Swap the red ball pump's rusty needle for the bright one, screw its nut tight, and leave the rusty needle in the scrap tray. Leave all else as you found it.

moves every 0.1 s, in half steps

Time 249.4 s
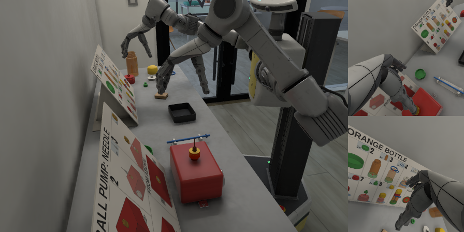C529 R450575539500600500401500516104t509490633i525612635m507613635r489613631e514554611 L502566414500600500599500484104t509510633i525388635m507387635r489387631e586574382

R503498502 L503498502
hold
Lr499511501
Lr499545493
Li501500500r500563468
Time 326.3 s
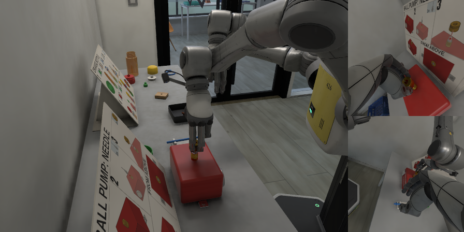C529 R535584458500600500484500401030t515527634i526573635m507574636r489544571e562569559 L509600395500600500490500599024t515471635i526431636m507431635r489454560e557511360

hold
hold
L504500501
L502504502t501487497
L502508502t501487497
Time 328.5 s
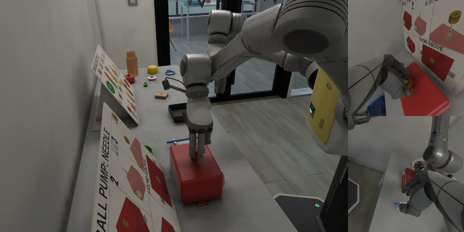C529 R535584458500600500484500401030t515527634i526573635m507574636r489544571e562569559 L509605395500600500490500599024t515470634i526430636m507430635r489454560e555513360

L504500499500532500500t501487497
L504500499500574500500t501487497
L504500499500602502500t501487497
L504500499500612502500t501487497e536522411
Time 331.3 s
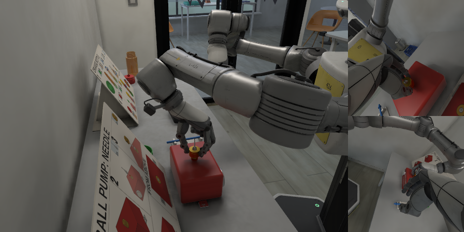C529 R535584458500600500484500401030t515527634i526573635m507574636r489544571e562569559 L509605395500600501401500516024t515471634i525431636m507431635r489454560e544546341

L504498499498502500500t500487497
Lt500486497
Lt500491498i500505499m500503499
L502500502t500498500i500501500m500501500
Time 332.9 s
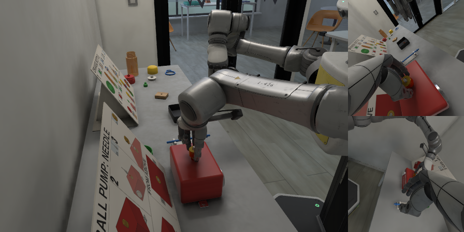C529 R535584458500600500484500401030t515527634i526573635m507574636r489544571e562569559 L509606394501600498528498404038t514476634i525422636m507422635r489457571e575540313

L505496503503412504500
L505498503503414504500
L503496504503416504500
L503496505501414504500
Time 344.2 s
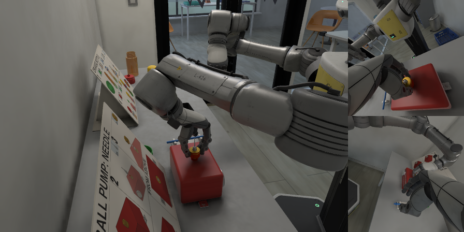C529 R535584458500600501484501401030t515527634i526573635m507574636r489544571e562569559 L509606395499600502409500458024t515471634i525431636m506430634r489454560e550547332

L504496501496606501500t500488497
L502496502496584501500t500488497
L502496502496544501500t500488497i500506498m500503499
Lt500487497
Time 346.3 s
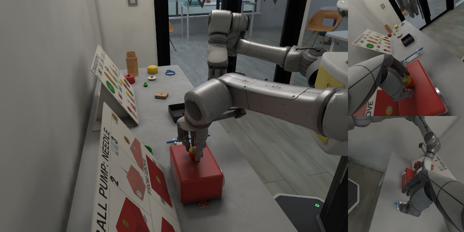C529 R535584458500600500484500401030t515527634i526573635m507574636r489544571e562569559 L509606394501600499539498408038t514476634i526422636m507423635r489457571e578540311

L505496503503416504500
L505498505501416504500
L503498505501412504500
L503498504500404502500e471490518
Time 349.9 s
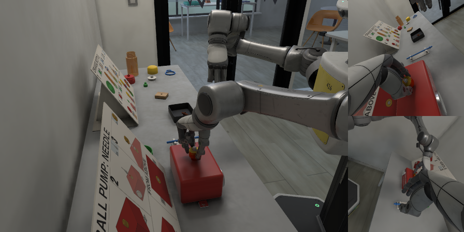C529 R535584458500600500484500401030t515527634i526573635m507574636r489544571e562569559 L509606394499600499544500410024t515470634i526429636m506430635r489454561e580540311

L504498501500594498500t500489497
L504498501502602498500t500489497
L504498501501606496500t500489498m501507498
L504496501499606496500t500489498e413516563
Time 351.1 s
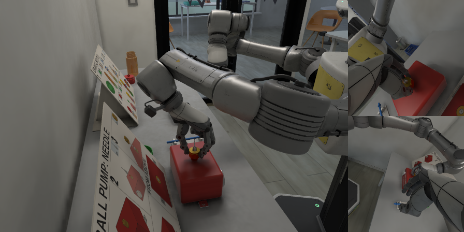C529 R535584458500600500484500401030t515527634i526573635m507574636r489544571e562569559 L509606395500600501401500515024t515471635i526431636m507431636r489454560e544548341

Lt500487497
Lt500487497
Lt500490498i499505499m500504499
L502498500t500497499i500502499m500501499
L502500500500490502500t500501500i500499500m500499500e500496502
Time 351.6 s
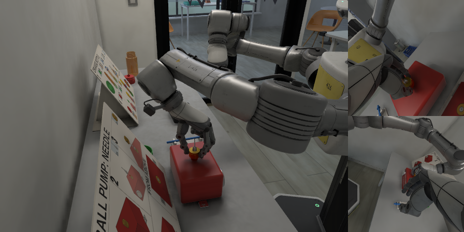C529 R535584458500600500484500401030t515527634i526573635m507574636r489544571e562569559 L509606395500600500401500516025t515472635i526431636m507430636r489454560e543548342

L504500499500454502500
L504498499500416500500t500501500i500499500m500499500
L502498500502396500500i500499500m500499500e535494452
L502498500502392500500t500502500i500497500m500497500
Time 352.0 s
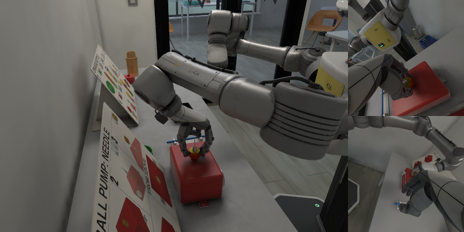C529 R535584458500600500484500401030t515527634i526573635m507574636r489544571e562569559 L509607395500600499406499466029t515474635i526429636m507428636r489454560e548547335

L502496500502392502500t499505500i500492500m500493500r500501503e558488437
L502498500502392502500t499504500r500501506
L502496502502392502500t500501500i500496500m500496500r500501506e573486438
L502496502504392501500r500501506
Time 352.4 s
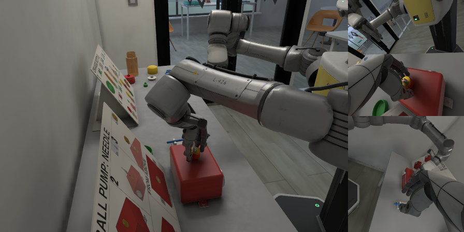C529 R535584458500600500484500401030t515527634i526573635m507574636r489544571e562569559 L509607395500600498458498409039t514477635i526422636m507422636r489455565e562544321

L502496502504394501500m500501500r500501505
L504498499502394502500r500501504e575484456
L504498501503402504500
L505496503503410504500
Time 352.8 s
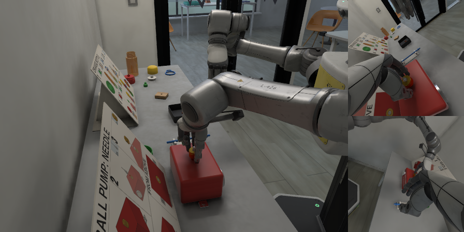C529 R535584458500600500484500401030t515527634i526573635m507574636r489544571e562569559 L509607394501600498523498403038t514477635i526422636m507422636r489456570e577541312

L505496505503412504500
L503496505503414504500r500500501
L504496507503414504500
L503496505502406502500
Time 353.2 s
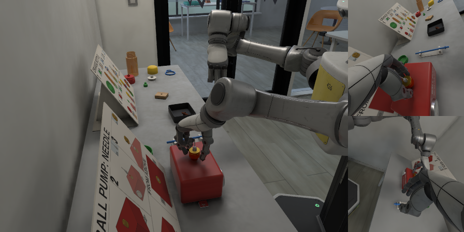C529 R535584458500600500484500401030t515527634i526573635m507574636r489544571e562569559 L509607394501600499582499442038t514477635i526422636m507423636r489456571e582541309

L503498504500398502500e459484529
L503498504500394502500
L503496505500394502500
L503498504498392502500e417462581
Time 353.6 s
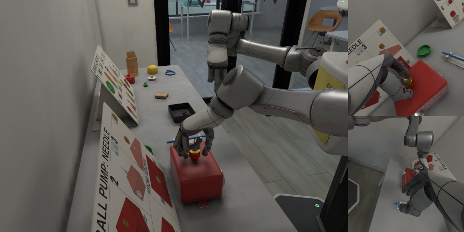C529 R535584458500600501484501401030t515527634i526573635m507574636r489544571e562569559 L509606394501600501599499515038t514477635i526422636m507423636r489456572e571537317

L501498504498394500500
L501496504498394500500
L503498504498392498500e433464602
L503498504498392498500
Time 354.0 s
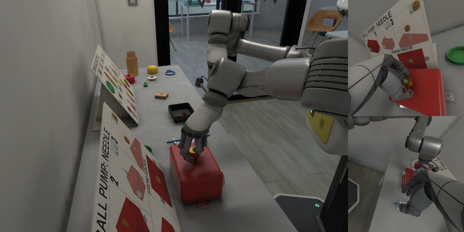C529 R535584458500600501484501401030t515527634i526573635m507574636r489544571e562569559 L509607394500600502559499580038t514477635i526422636m507423636r489456572e557530335

L503496504496402499500e458470591
L505496503496436499500
hold
hold
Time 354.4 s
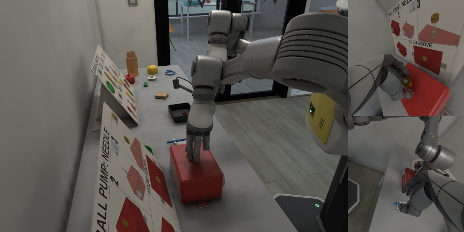C529 R535584458500600500484500401030t515527634i526573635m507574636r489544571e562569559 L509606395500600500516500599038t514477635i526422636m507423636r489456572e552525347

L502498500500500500500
Lt501497500i500504500m500503500
Lt501493500i500508500m500506500
L502500500500502500500t502491500i500510500m500509500
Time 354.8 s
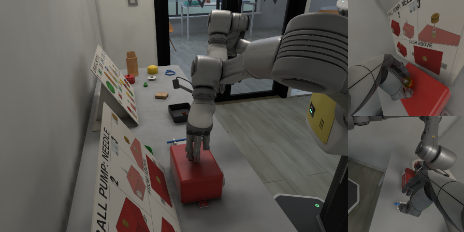C529 R535584458500600500484500401030t515527634i526573635m507574636r489544571e562569559 L509606395500600500516500599032t515474635i526426636m507425636r489456572e552525347

L502500500500504500500t502490500i500508500m500506500
L502498500500510500500t500500499i499503499m500506499
L502498500500544500500t501495498i499505498m500502498r500500499e513504475
L502500500500582500500t501490497i499507498m500504498r500500497
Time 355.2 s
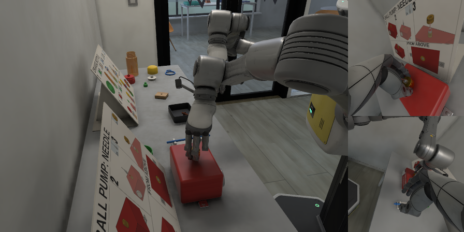C529 R535584458500600500484500401030t515527634i526573635m507574636r489544571e562569559 L509606395500600500530500595026t515472635i526430636m507430636r489456571e553526344

L504498501500602502500t501486497i499507498m500504498
L504498501502606502500t501486497i499507498m500505498r500500497e553532411
L502498502502608500500t501487497i499508498r500500497
L502498502500608502500t501488497r500500497
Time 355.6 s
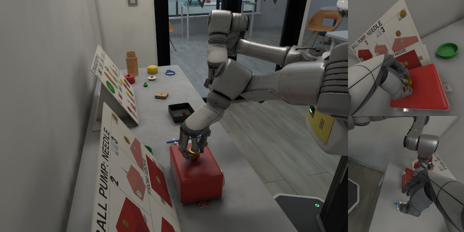C529 R535584458500600500484500401030t515527634i526573635m507574636r489544571e562569559 L509607395501600500588499548024t515470634i526430636m507430635r489456567e564532327

L504498501502606502500t501488497r500500497
L504496501502606502500t501488497i498508498r500499497e575534429
L504498501502608502500t501488497r500499497
L504498501502606500500t501488497r500499497
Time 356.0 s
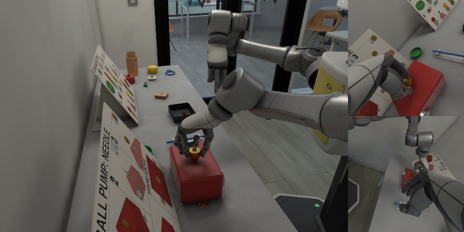C529 R535584458500600500484500401030t515527634i526573635m507574636r489544571e562569559 L509607395500600499596500472024t515470634i526430636m507429635r489455563e578539312

L502496502502596500500t501489497m500507498r500499497
L502498500502590500500t501489498
L502498500502586500500t501489498r500499499
L502496502502584500500t501489497i499510497e470508512
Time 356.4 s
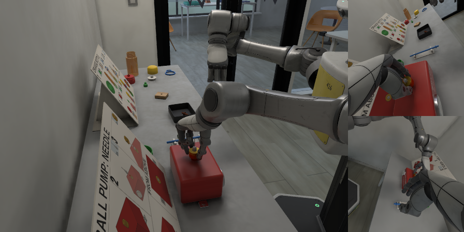C529 R535584458500600500484500401030t515527634i526573635m507574636r489544571e562569559 L509607395500600499557499418024t515470634i526429636m507429636r489454560e581540310

L504498501502584500500t501489497
L504498501502594498500t501489497
L504496501500602498500t500489497
L504496501500606498500t500489497
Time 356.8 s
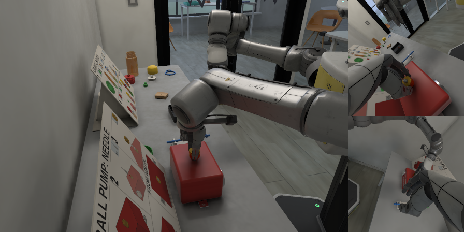C529 R535584458500600501484500401030t515527634i526573635m507574636r489544571e562569559 L509607395499600500502500400024t515470634i527430636m507429636r489454560e571543315

L504496501500608498500t500489497
L504496501498606498500t500489497
L504496501498606498500t501488497i498508498e421516572
L504496501498606498500t501488497
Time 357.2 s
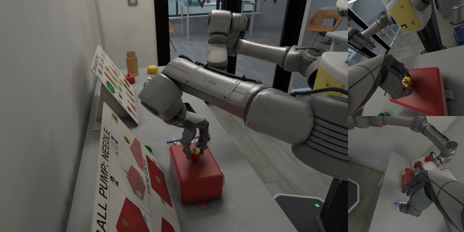C529 R535584458500600501484501401030t515527634i526573635m507574636r489544571e562569559 L509607395499600501424500435024t515471634i526431636m507430636r489454560e554548327

L504496499498606498500t501488497e438500576
L504496499496604501500t501488497
L504496501496598501500t501487497e461502557
L502496500498562500500t501487497m500505498
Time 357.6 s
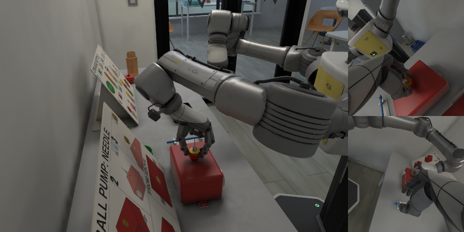C529 R535584458500600500484500401030t515527634i526573635m507574636r489544571e562569559 L509607395500600501400500506024t515472634i526431636m507431636r489454560e544548340

L502496500498524500500t501487497
Lt501487497
Lt501487497
Lt501490498i499505499m500504499
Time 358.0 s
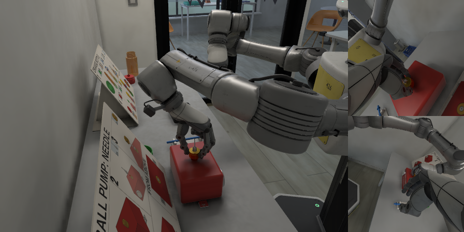C529 R535584458500600500484500401030t515527634i526573635m507574636r489544571e562569559 L509607395500600501401500517024t515471634i526431636m507431636r489454560e543548341

Lt500497500i500502500m500501500
L502498500500490500500t500501500i500500499m500499500
L502500500500454500500i500499500
L502500500500416500500t500501500e524494466
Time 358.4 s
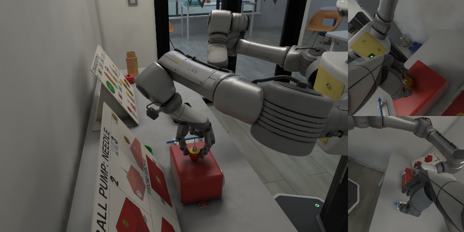C529 R535584458500600500484500401030t515527634i526573635m507574636r489544571e562569559 L509607395500600500400500494027t515473635i526430636m507429636r489454560e544548340

L504498499500398500500t500501500i500499500m500499500
L502496500500394500500t500503500i500497500m500497500
L502498500502392502500t499505499i500492499m500493499r500501503e558490437
L502498502502392502500t499503499r500502506
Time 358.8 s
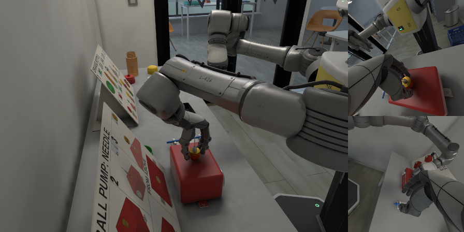C529 R535584458500600500484500401030t515527634i526573635m507574636r489544571e562569559 L509607395500600499426499433034t514476634i526426636m507425636r489454561e554546328

L504496501502394502500t500501500i499496500m500497500r500503507
L504496501502394502500t500499500r500501506e576482443
L502498500502394502500r500500505
L502498502503394504500r500500503
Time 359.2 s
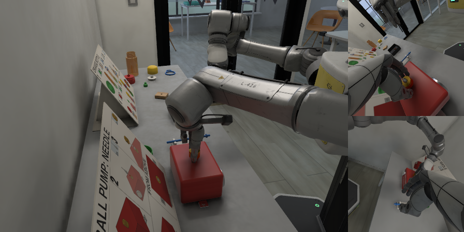C529 R535584458500600500484500401030t515527634i526573635m507574636r489544571e562569559 L509607394501600498504498400038t514477634i525422636m507422636r489456570e570542316

L502498502503400504500
L505496503503408504500
L505496503503412504500
L505496505503412504500
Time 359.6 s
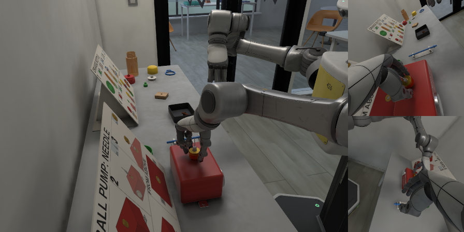C529 R535584458500600500484500401030t515527634i526573635m507574636r489544571e562569559 L509607394501600499566499425038t514477634i525422636m507422636r489457571e581541309

L505498505503410504500e500500500
L503498505501402504500
L503496505500396502500
L503498505500396502500
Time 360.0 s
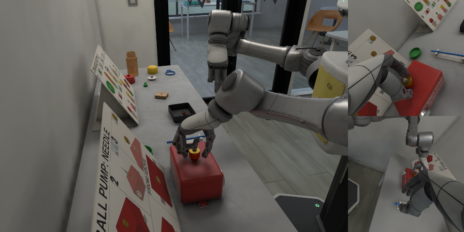C529 R535584458500600501484501401030t515527634i526573635m507574636r489544571e562569559 L509607394501600500599499488038t514477634i525422636m507422636r489457571e578541311

L503498504500394502500e426468567
L501498504498394502500
L503496504498394500500
L503498504498394498500e425460600
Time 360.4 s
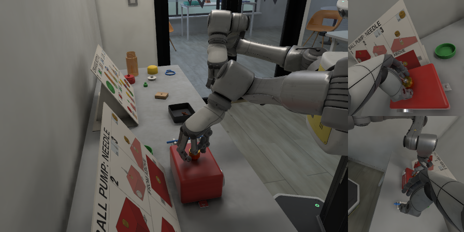C529 R535584458500600501484501401030t515527634i526573635m507574636r489544571e562569559 L509607394500600502579499561038t514477634i525422636m507422636r489457571e563534326

L503496504496394499500
L503496504496394499500
L503498504496408499500e460472584
L502498502498446498500
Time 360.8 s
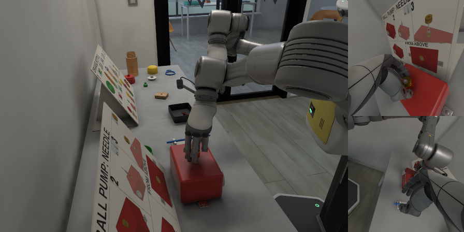C529 R535584458500600501484500401030t515527634i526573635m507574636r489544571e562569559 L509607395499600501521499598038t514477634i525422636m507422636r489457571e553527344

hold
hold
hold
Lt500498501i500503500m500503500
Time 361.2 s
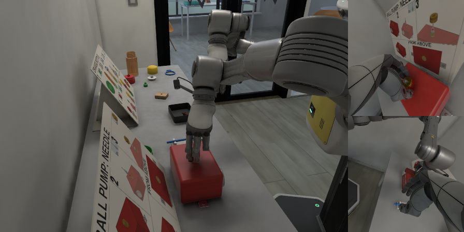C529 R535584458500600500484500401030t515527634i526573635m507574636r489544571e562569559 L509607395500600501518499598038t514476634i525422636m507422636r489457571e552526346

L502498502498502500500t501495501i500507500m500507500
L502498502500504500500t501492500i500510500m500509500
Lt502490500m500507500
L502498500500502500500t500498499i500502499m500501499
